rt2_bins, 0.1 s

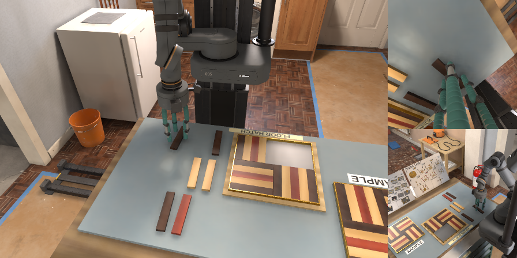R 350 -110 33, -1 0 -100, -12 -99 0, 50. Base. Camera 1062 117 667, -75 -17 -64, -19 98 -4

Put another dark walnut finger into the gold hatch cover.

0 128 128 128 128 128 128 156 128 128 128
